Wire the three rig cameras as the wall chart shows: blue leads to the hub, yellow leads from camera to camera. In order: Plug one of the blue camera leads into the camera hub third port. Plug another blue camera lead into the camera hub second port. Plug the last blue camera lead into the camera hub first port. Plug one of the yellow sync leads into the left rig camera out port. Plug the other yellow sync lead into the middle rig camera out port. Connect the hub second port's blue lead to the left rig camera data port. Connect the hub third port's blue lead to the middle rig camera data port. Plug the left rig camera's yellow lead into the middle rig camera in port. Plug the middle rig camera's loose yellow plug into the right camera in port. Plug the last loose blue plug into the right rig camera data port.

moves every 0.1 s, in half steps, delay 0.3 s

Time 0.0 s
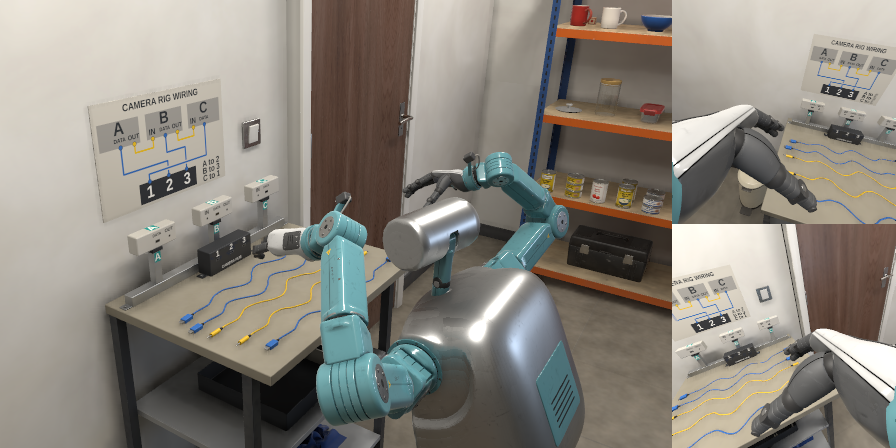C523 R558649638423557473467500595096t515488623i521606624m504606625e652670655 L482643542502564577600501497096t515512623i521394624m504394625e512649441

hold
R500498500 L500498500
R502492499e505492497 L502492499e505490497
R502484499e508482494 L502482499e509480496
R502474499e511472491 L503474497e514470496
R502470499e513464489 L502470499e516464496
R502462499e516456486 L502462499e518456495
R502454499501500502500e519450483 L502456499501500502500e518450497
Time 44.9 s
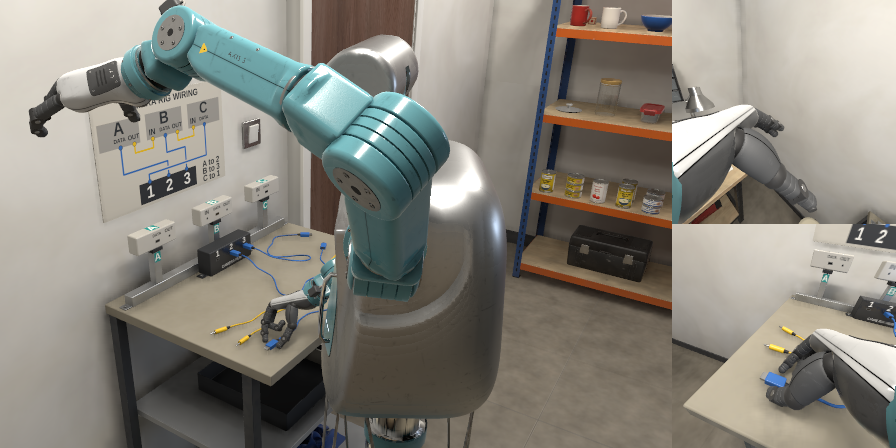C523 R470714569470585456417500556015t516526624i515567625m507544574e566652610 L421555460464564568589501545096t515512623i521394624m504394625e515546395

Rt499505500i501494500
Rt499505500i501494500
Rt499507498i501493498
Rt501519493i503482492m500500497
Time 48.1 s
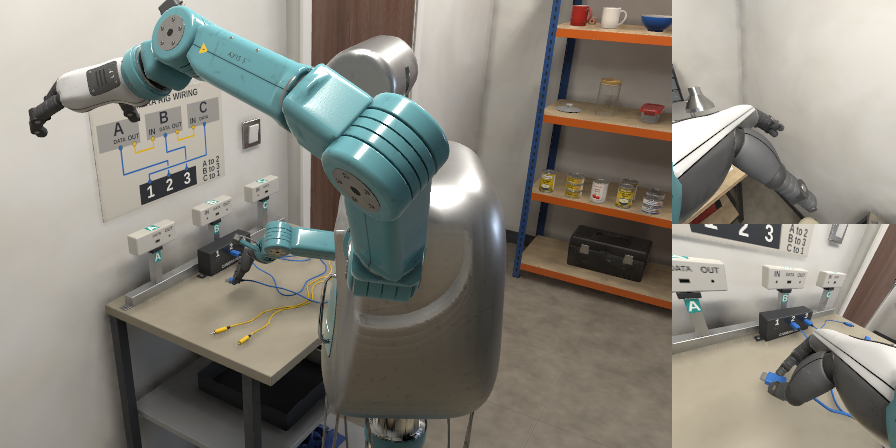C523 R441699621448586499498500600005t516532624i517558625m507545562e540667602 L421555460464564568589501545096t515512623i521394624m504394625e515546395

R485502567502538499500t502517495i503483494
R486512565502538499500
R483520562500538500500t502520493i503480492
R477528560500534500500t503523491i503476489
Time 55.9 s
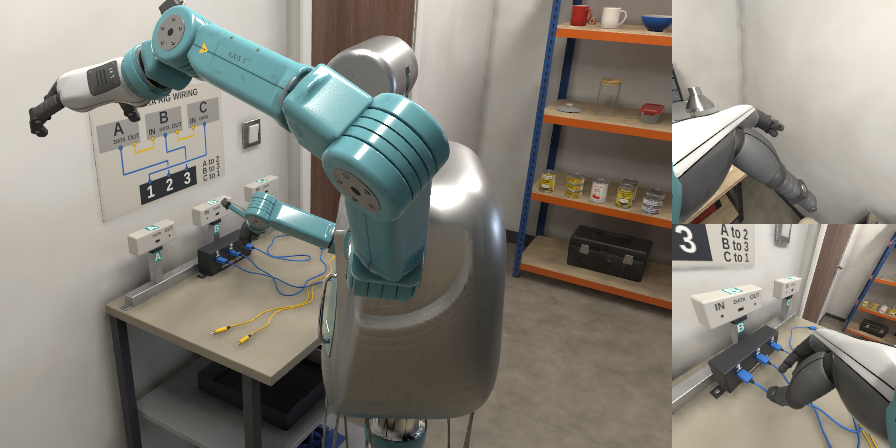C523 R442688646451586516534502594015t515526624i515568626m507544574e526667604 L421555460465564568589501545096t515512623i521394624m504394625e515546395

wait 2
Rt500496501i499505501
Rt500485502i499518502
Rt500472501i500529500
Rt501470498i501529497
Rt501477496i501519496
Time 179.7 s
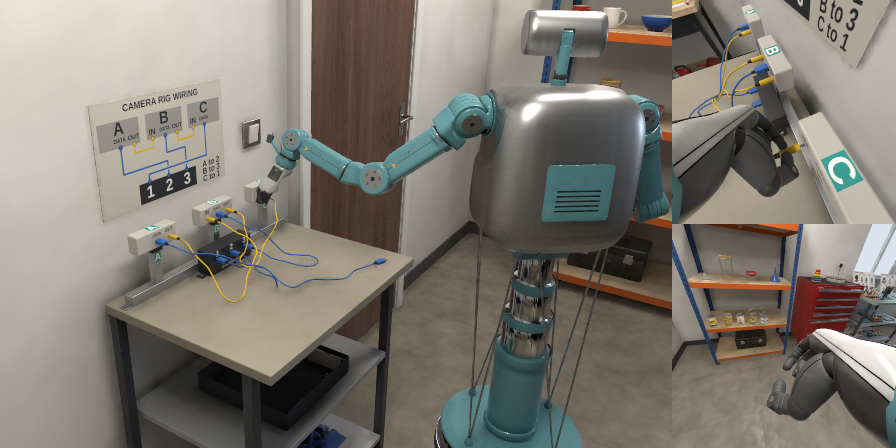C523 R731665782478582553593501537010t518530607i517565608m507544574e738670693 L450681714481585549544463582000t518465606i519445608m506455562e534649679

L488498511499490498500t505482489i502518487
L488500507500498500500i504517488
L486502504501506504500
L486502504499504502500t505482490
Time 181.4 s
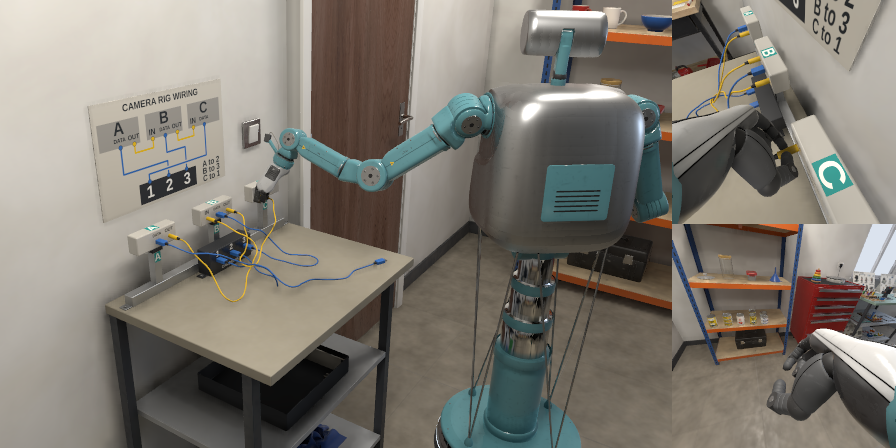C523 R731665782478582553593501537010t518530607i517565608m507544574e738670693 L448681715480585549544463582000t518465606i519445608m506455562e533648680

Lt500501500i500499500
hold
L498502501t501502500i500498500
Lt501503501i500497500
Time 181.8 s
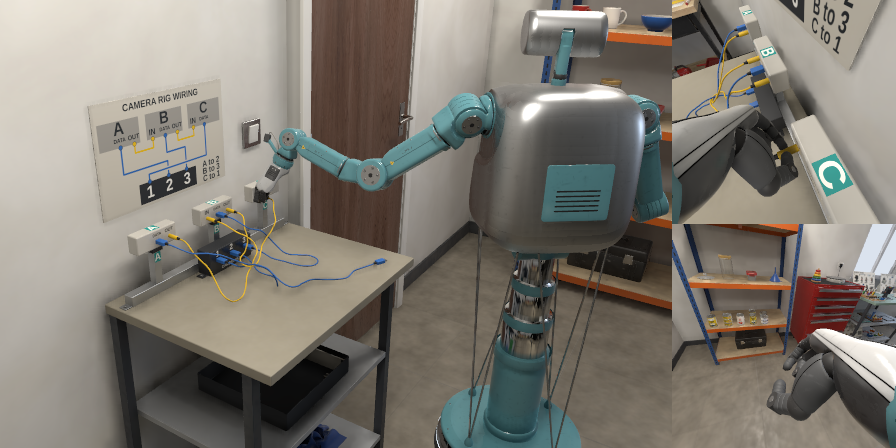C523 R731665782478582553593501537010t518530607i517565608m507544574e738670693 L448681715481585549544463581000t518465606i519445609m506455562e533647681

L502502501t500506500i499493499m500501502
L505498497t499507501i499492499m500501506
L510484488t499502500i499495500
L515470477500502500500t500499500m500500506
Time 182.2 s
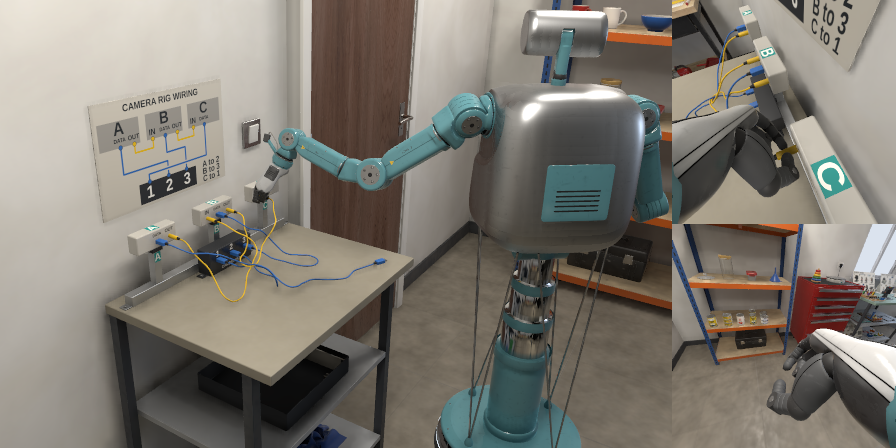C523 R731665782478582553593501537010t518530607i517565608m507544574e738670693 L448681715481585549544463582003t518467607i519443609m506455562e533647681

L530460467500508500500m500500506
L547458457500514500500e516526451
L559460452501524498500
L564464451501530498500m500500502
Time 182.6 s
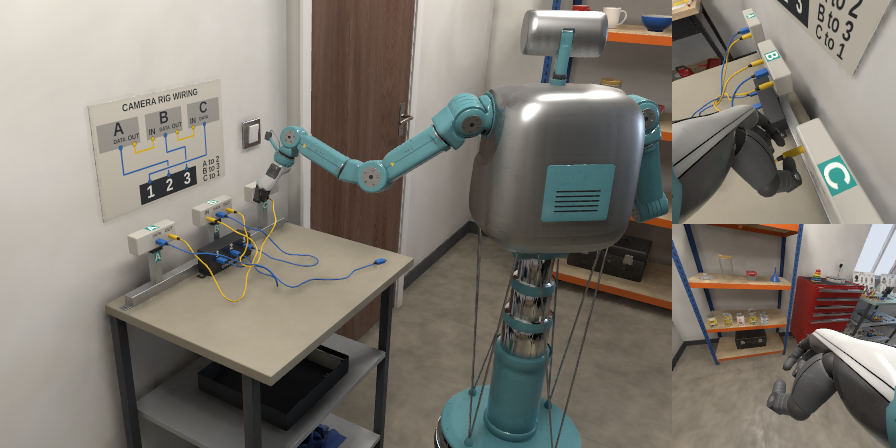C523 R731665782478582553593501537010t518530607i517565608m507544574e738670693 L449678713481585550545463581011t518472607i517435608m506456569e534648679

L567470455498532499500m500500501
L564474458498532499500
L551480467501526498500
L534486476501518498500
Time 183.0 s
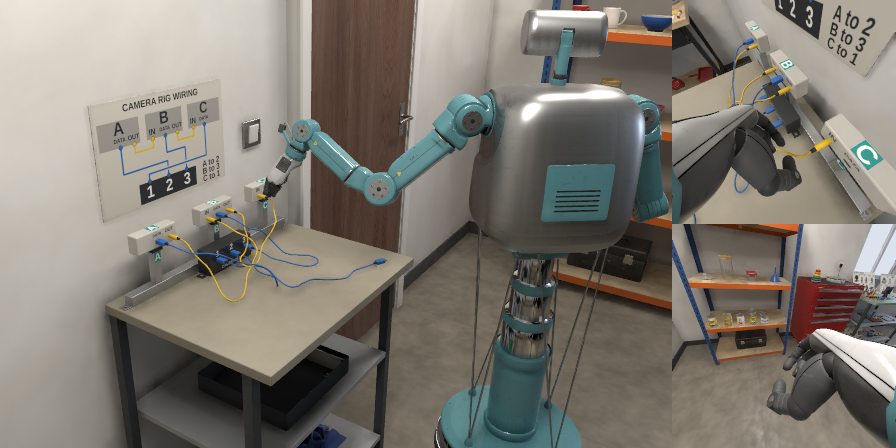C523 R731664782478582553593501537010t518530607i517565608m507544574e738670693 L461670704488585552556463574010t518471607i517435608m506456574e538654668

L517494490
hold
hold
L500500500
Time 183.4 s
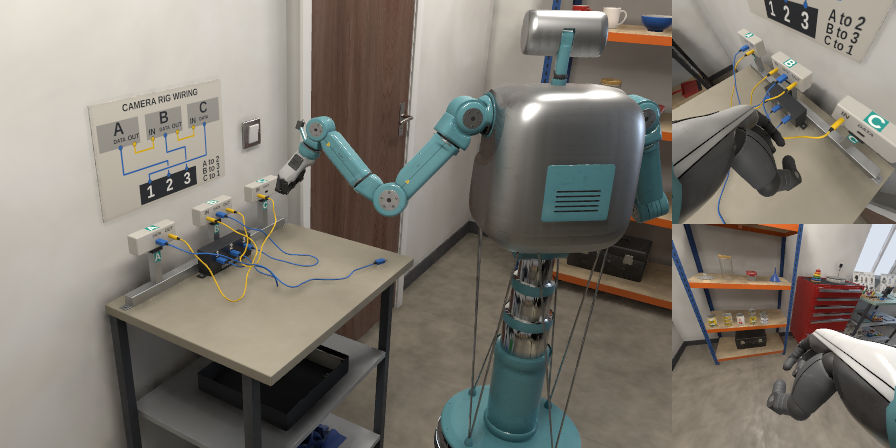C523 R731665782478582553593501537010t518530607i517565608m507544574e738670693 L472665697497585553569463562010t518471607i517435608m506456574e543658661

hold
L500500500500502500500t500500501i500499502
Lt500507508i498491510
Lt501518516i497476516
Lt500530516i498468513
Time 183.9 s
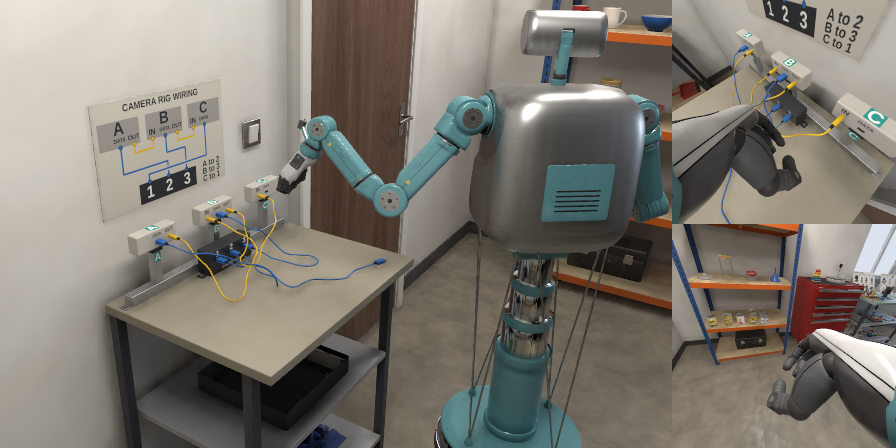C523 R731665782478582553593501537010t518530607i517565608m507544574e738670693 L473665696498585553569463562010t518471607i517435608m506456574e544659660

Lt499529508i500474504
Lt498522500
Lt498511498i501493498
Lt498507499
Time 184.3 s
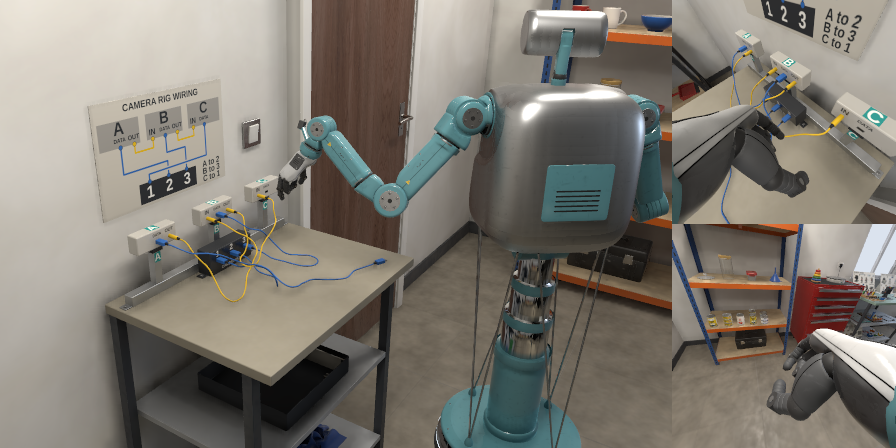C523 R731665782478582553593501537010t518530607i517565608m507544574e738670693 L473665696499585553570463561050t518495625i514404626m506456574e544659660

hold
hold
hold
hold
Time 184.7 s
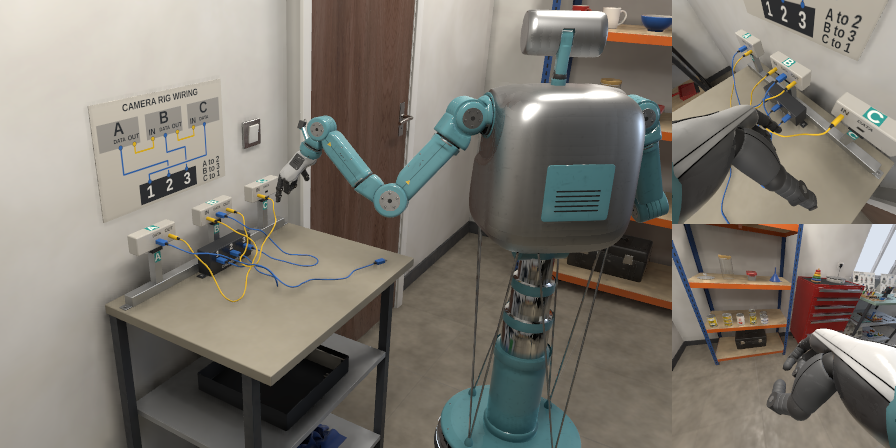C523 R731665782478582553593501537010t518530607i517565608m507544574e738670693 L473665696499585553570463561072t516512623i515395624m506456574e544659660

hold
L507508498501506502500t500495502i500509502
L514516494503516503500t500490502i500515502
L523526492503526505500t500488501i500516501
L528532489504532509500t500489500i500512500
L532538488506536510500t500491500i500512500
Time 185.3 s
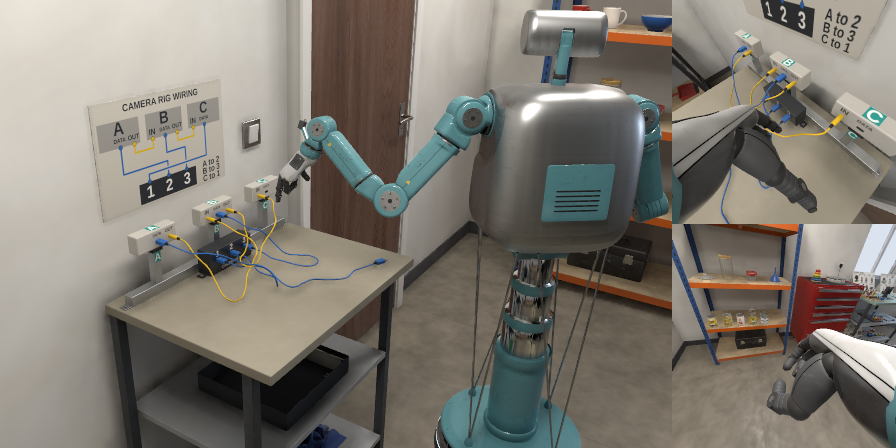C523 R731665782478582553593501537010t518530607i517565608m507544574e738670693 L473665696499585553571463560070t515511623i515397624m506456574e544659660

L534538489506538510500t500490500i500512500
L534538491506538510500t500489500i500512500
L532538490504536509500t500490500i500511500
L532536488504536509500t500491500i500505500
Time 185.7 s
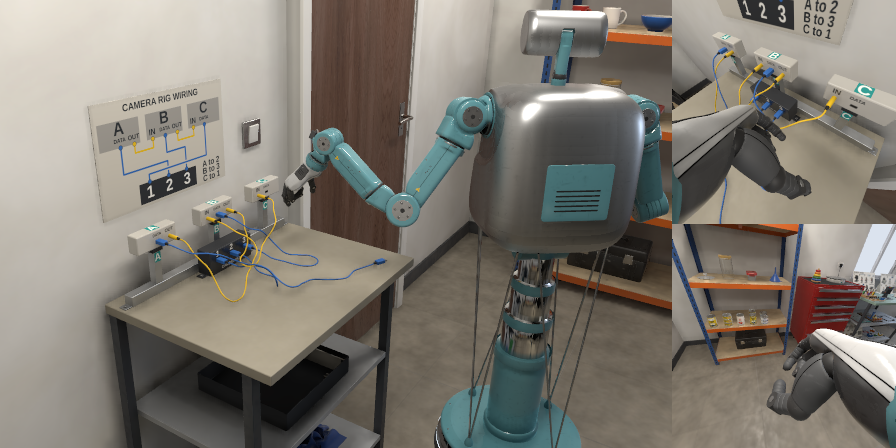C523 R731665782478582553593501537010t518530607i517565608m507544574e738670693 L479672694506583555584466542046t516497625i515416625m506456574e553664654

L534536489506538510500t500491500i500504500
L534536489506538508500t500490500
L534536489506536508500t500494498i500510498m500500499
L535534487506536510500t500499500i500501500m499500500
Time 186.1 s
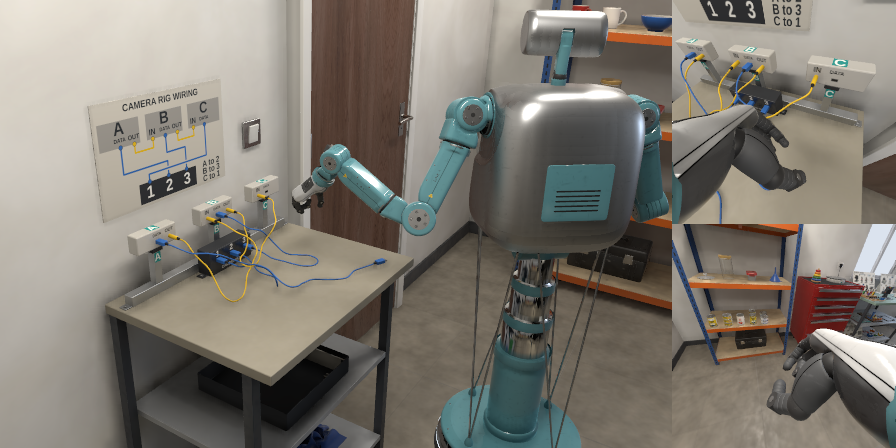C523 R731665782478582553593501537010t518530607i517565608m507544574e738670693 L486680692516583554594471517027t515484625i516429626m506456574e563667648

L537532486506536510500t500496499i500503499
L537530486504538509500t500487497i501510497m500500498
L538528484504538507500t500499500i500499500m500500501
L538528484506536508500i499494501m500500501
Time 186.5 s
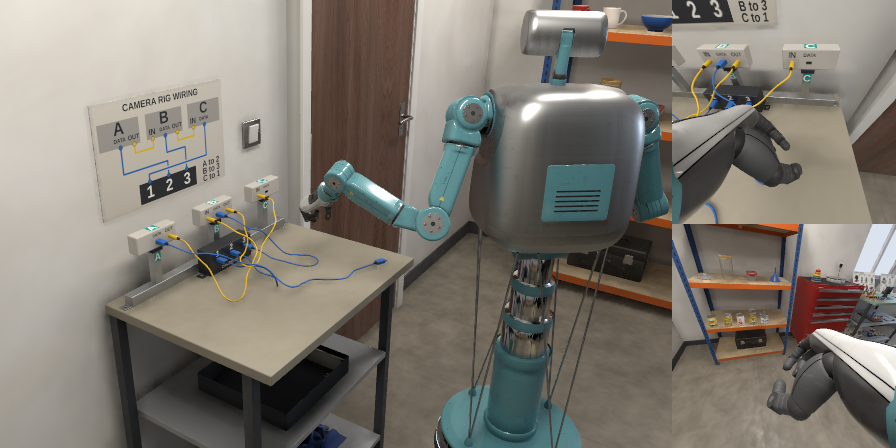C523 R731665782478582553593501537010t518530607i517565608m507544574e738670693 L494687690524582552597478490015t516476624i516435625m506456574e571668642

L538526482506536510500i499492502
L541524480504538509500
L541520480504538509500
L541520480506538508500
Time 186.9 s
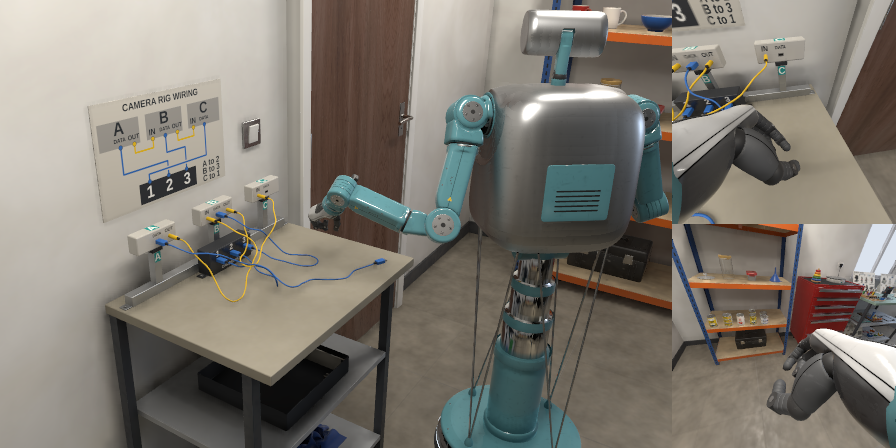C523 R731665782478582553593501537010t518530607i517565608m507544574e738670693 L502693686532582547592485464011t515472624i516435624m506456574e576667636

L541520480506538508500
L541518478504536509500
L544516475504534509500
L554518470504528507500
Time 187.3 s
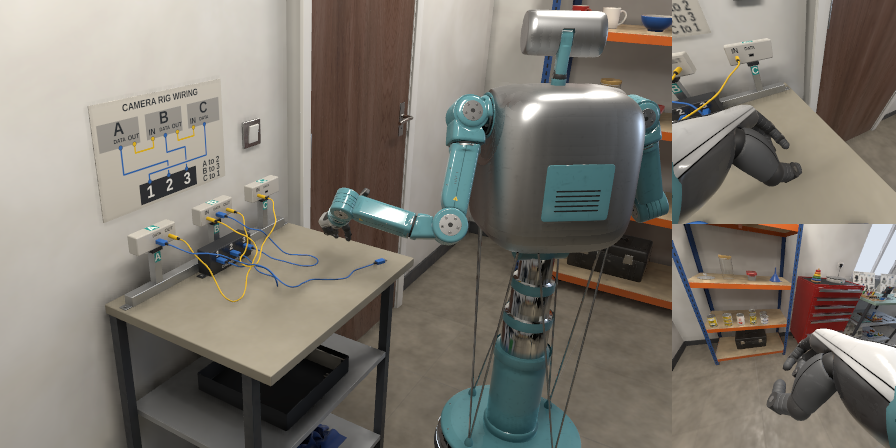C523 R731665782478582553593501537010t518530607i517565608m507544574e738670693 L511697682538583540579493440015t515475624i515432625m506456574e580665632

L564520466503520503500
L557518468
L543514475500504500500e538490484
L523508486e520492487
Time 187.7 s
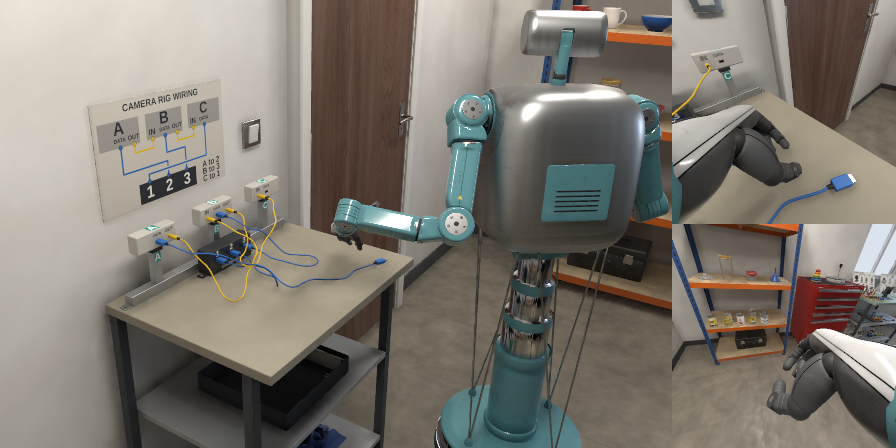C523 R731665782478582553593501537010t518530607i517565608m507544574e738670693 L521701676542585533563499422016t515475624i515432625m506456574e584664628

Le506496493
hold
hold
hold
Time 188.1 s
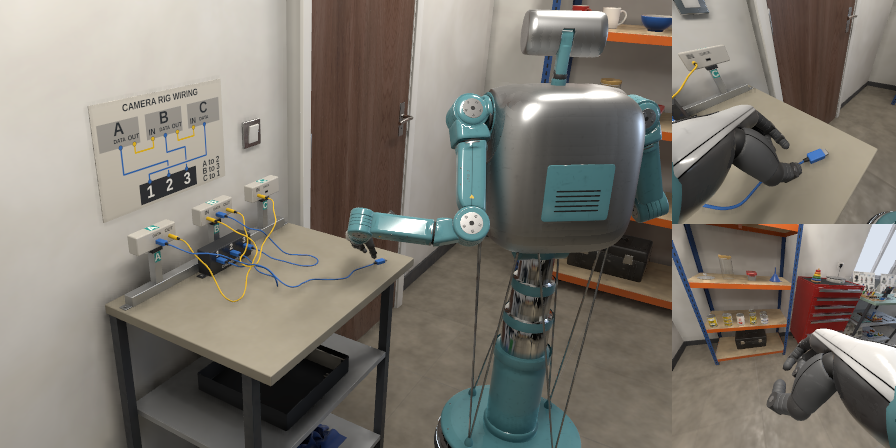C523 R731665782478582553593501537010t518530607i517565608m507544574e738670693 L530704671543585532559500419016t515475624i515432625m506456574e592662625

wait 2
L507504510e505494491
L517508519e511488484
L529514529500502500500e514482479
L535520537e515480477
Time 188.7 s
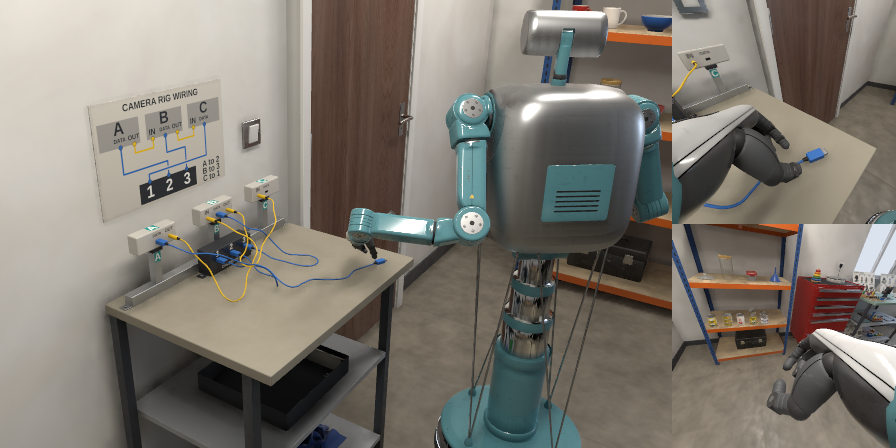C523 R731665782478582553593501537010t518530607i517565608m507544574e738670693 L530704671543585532559500419016t515475624i515432625m506456574e592662625

L529536531e504482478
L518546518500500500500e495486482
L509538507e492494492
L502520501
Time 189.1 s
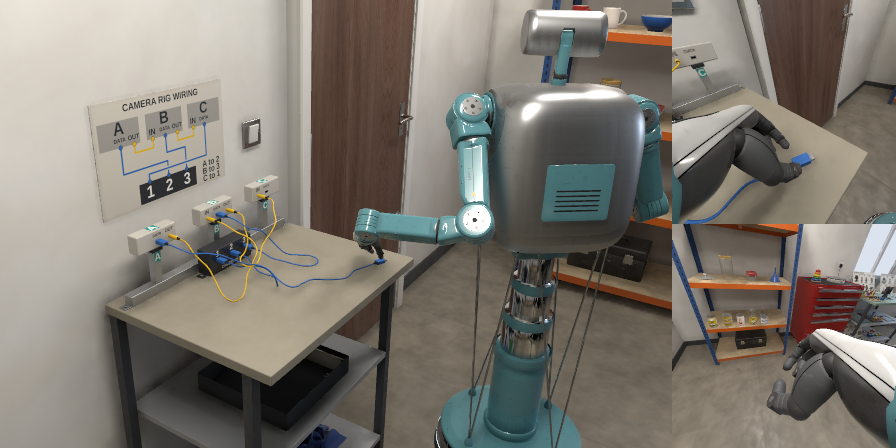C523 R731664782478582553593501537010t518530607i517565608m507544574e738670693 L536708678543585531558500419016t515475624i515432625m506456574e594659621

hold
L500504500t499500500
hold
Li499499500
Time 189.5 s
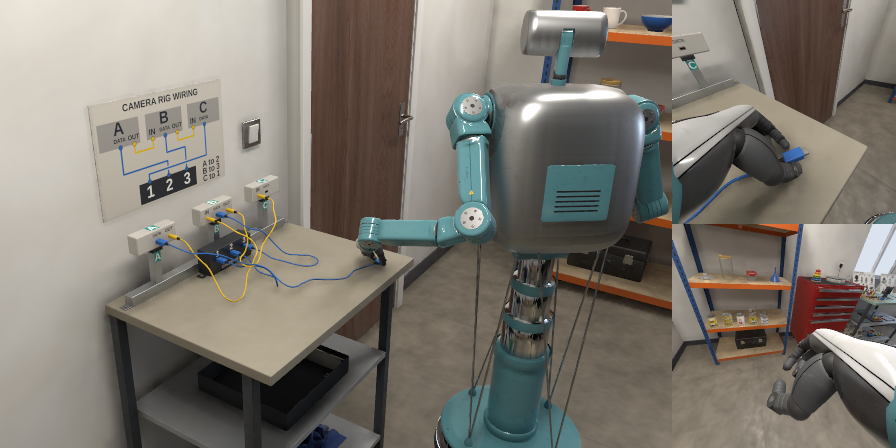C523 R731665782478582553593501537010t518530607i517565608m507544574e738670693 L538714679543585531558500419015t516475624i516432625m506456574e593657618

Lt498500500
Lt499496500i500504500
hold
Lt499495500i500505500
Lt499496500i500505500
Lt499496500i500505500
Lt499496500i500506500
Lt498495500i500506500
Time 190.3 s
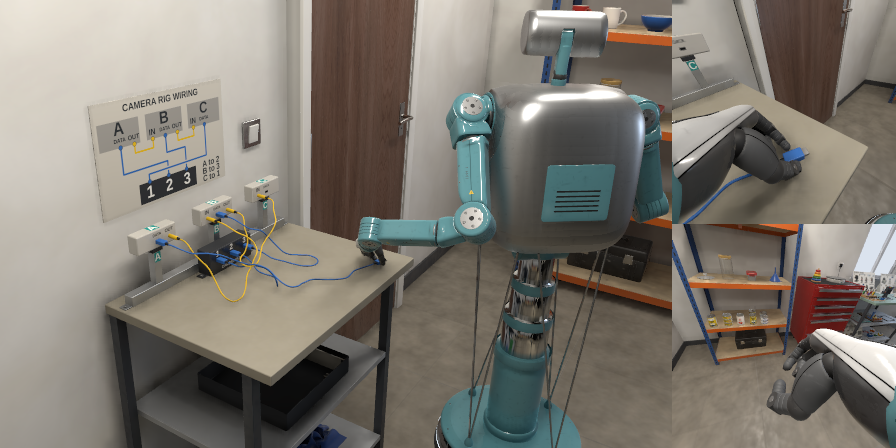C523 R731665782478582553593501537010t518530607i517565608m507544574e738670693 L538714679543585531558500419011t516472624i516436626m506456574e593657618

Lt498500500
Lt500488496i502513495m500500499
Lt502476491i505524489m500500497
Lt503466484i506531483
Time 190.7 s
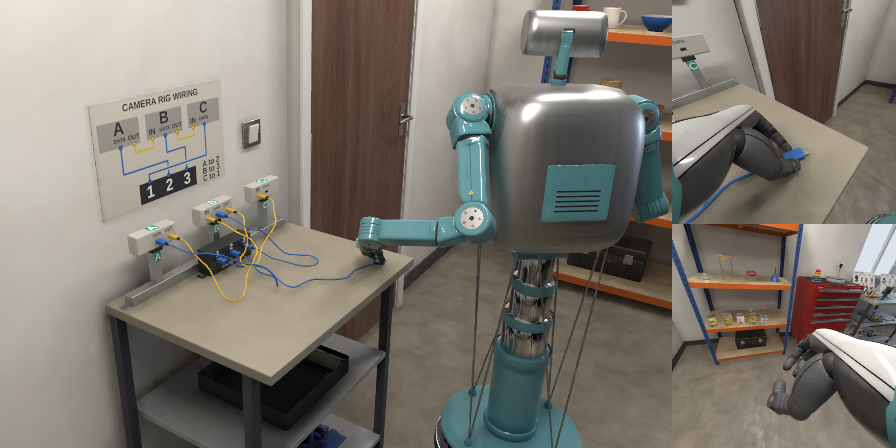C523 R731665782478582553593501537010t518530607i517565608m507544574e738670693 L538714679543585531558500419006t516469625i516440626m506456574e593657618

Lm500500497
Lm500500497
Lt502468485m500500497
Li506531484m500500497
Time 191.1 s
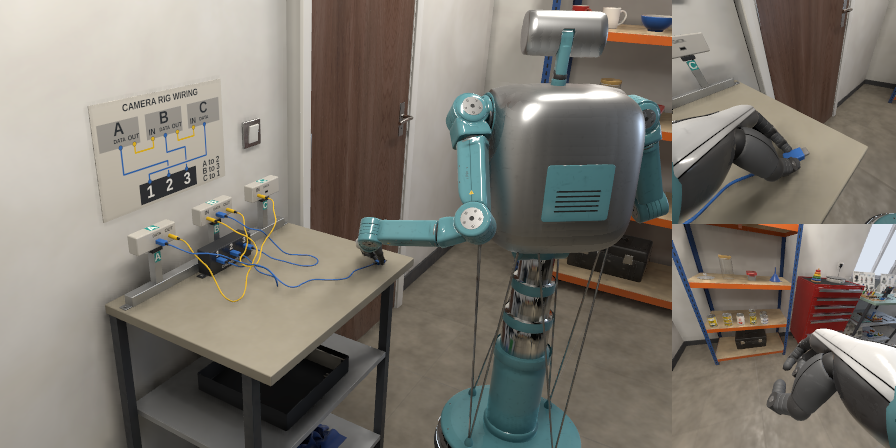C523 R731665782478582553593501537010t518530607i517565608m507544574e738670693 L538714679543585531558500419003t517468624i516442625m506456572e593657618

hold
Lm500500497
L499502502
L487490509m500500497
L470474518
L453462528500494500500t503470487i506529485m500500497
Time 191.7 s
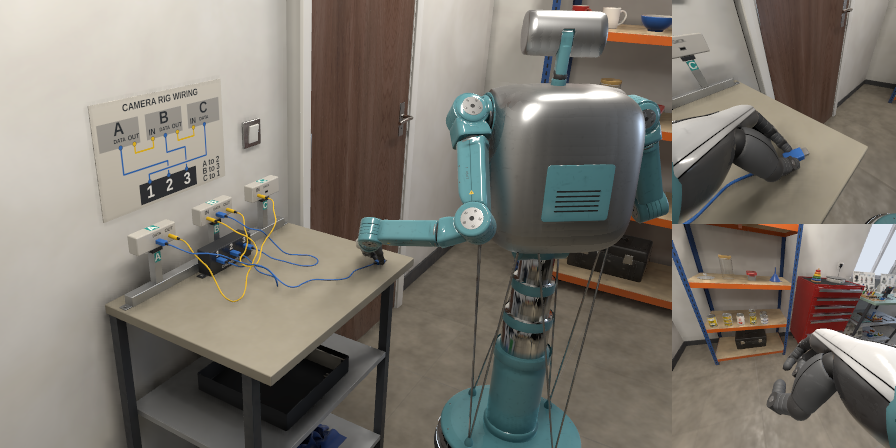C523 R731665782478582553593501537010t518530607i517565608m507544574e738670693 L538714679543585531558500419003t516467624i516442625m506456567e593657618

L445458532500486500500t502478492i504522490
L446464530500474500500t501485495i503515494m500499498
L451472526500466500500
L456478525500462500500
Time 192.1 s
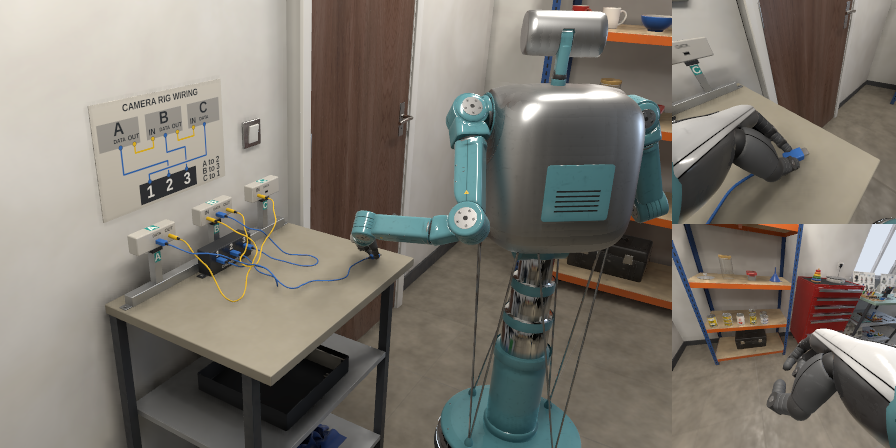C523 R731665782478582553593501537010t518530607i517565608m507544574e738670693 L532710683543585531560500420003t516467624i516442625m506456564e588657619

L457482525499462502500
L456484525499462502500
L456482525500462500500
L456482523498462499500
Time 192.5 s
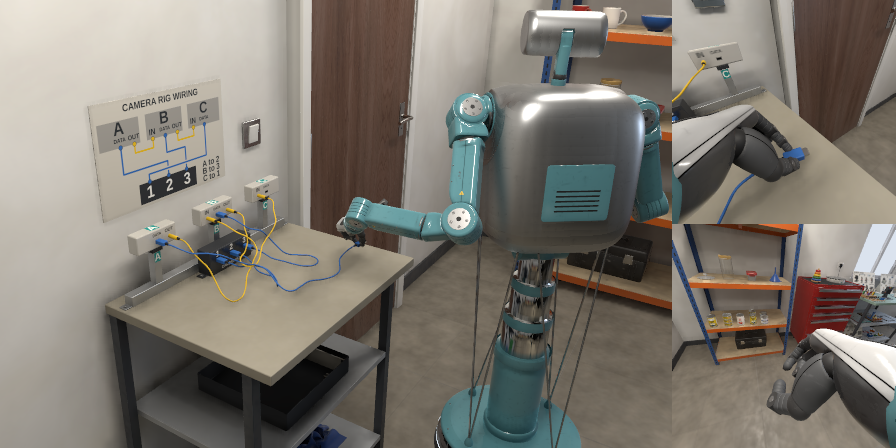C523 R731664782478582553593501537010t518530607i517565608m507544574e738670693 L521703689535585540576499434005t516467624i517441626m506455562e585659621

L456480525498462501500
L457480525499460502500
L457478525500460500500t502481494i502519493m500500501
L458476523500462500500t503478492i503522491
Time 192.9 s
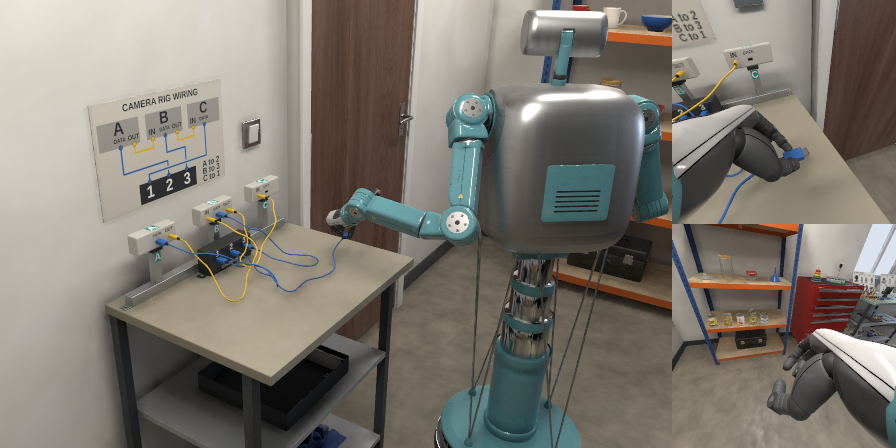C523 R731664782478582553593501537010t518530607i517565608m507544574e738670693 L512700694523585547590499457005t516468624i517441626m506455562e585663626

L458474523499462502500t502481494i503519493
L460474524499462502500t502485495i503516494
L460472522498462499500t502481494i504519493
L460470522498462499500t502483494i503518493m500500499
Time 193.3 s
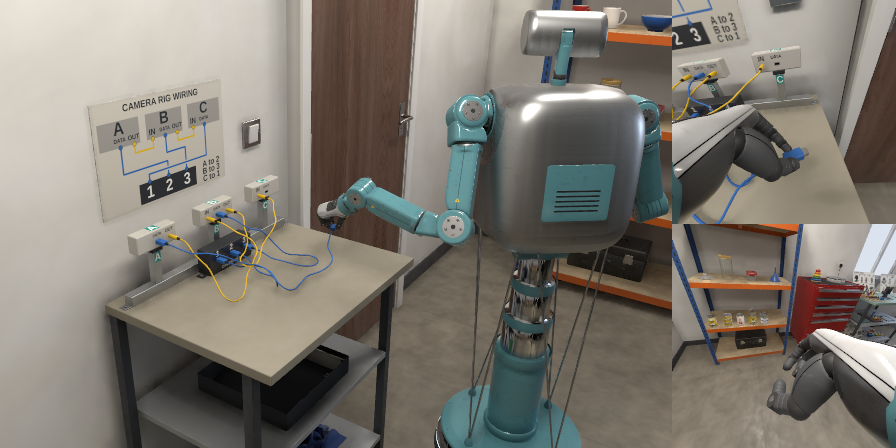C523 R731665782478582553593501537010t518530607i517565608m507544574e738670693 L502695700509585552599499484004t516467624i516441626m506455563e584668636

L460468522500462500500t502482494i502519492
L462468523499462502500t501483495i500518493
L462466523498462501500t502485495i501516494
L462466523498462499500t502481494i502519493
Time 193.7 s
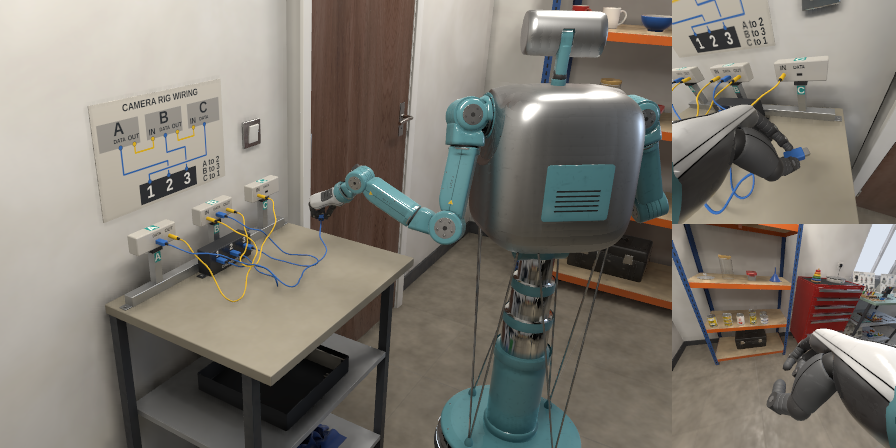C523 R731665782478582553593501537010t518530607i517565608m507544574e738670693 L493689704495585552599499512004t517467624i519441626m506455563e581673650

L461466520498460499500t502478492i504521491m500500501
L461468520498460499500t501484495i502515494
L460468522499462502500t502483494i503517493
L458472523499462502500t502480493i503520492
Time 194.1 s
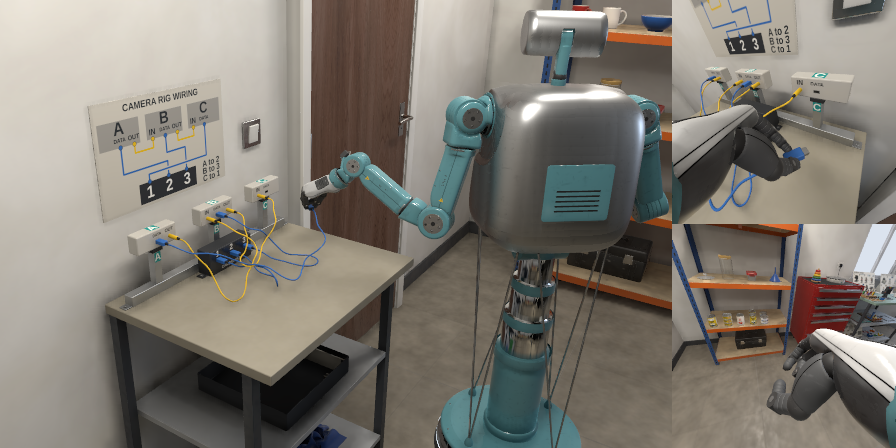C523 R731665782478582553593501537010t518530607i517565608m507544574e738670693 L485682709481586548592499538005t517468624i516441626m506455562e575674666

L456478523498462499500t502481493i504519492
L454490522498462499500t501483494i501517493
L452502524499462502500t501485495i499516494
L447512525499466502500t502481494i501519493
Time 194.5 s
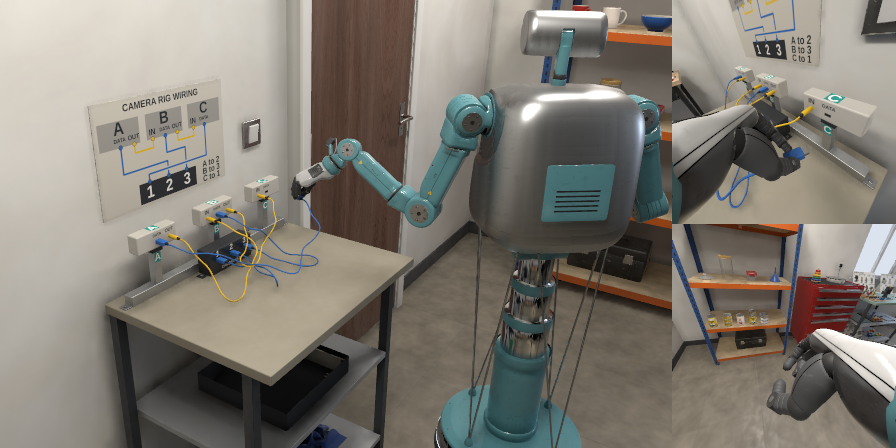C523 R731665782478582553593501537010t518530607i517565608m507544574e738670693 L476676713468586541578499563004t517467624i517441626m506455563e568671681

L447518525500472500500t503478492i504522491
L459516520500484500500t503475490i505525489
L475508514t503472488i506528486
L490500507499498502500t502474489i504527487
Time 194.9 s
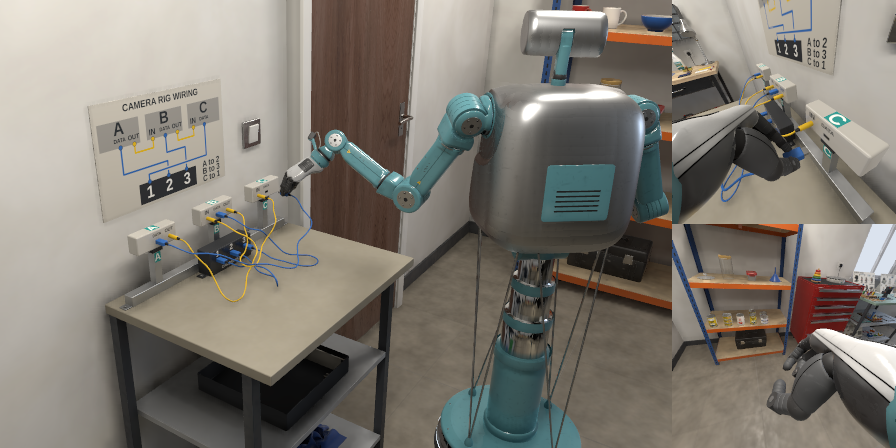C523 R731665782478582553593501537010t518530607i517565608m507544574e738670693 L465676717458586530558500581004t517467624i516441626m506455563e560665694

Lt502481493i504520492m500500499
L500500500500500500500t501485495i503515494
Li501516494
hold
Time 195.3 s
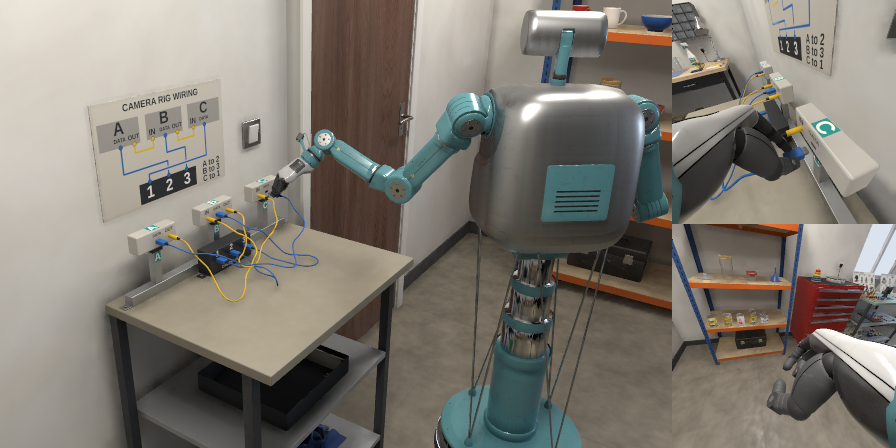C523 R731665782478582553593501537010t518530607i517565608m507544574e738670693 L459678720456586527552500585004t517467624i516441626m506455563e556660698

L500500500
hold
hold
hold
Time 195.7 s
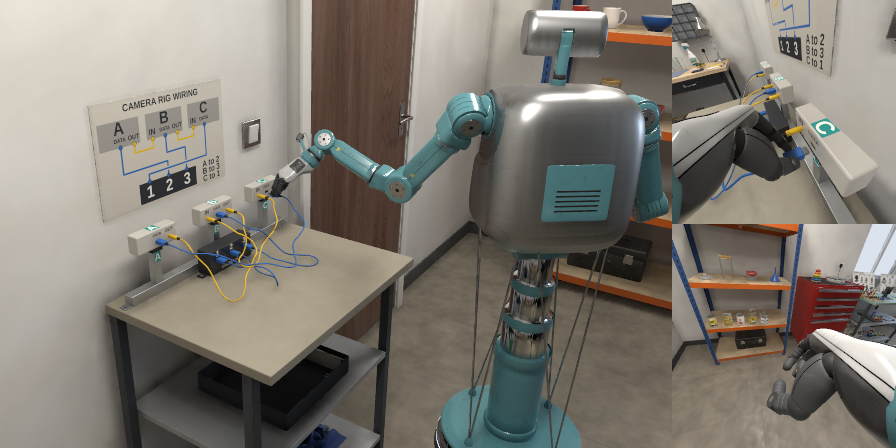C523 R731665782478582553593501537010t518530607i517565608m507544574e738670693 L459678720456586527552500585004t517467624i516441626m506455562e556660698

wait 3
L495496503
L491494504
L491496504
L493500504
L494500507
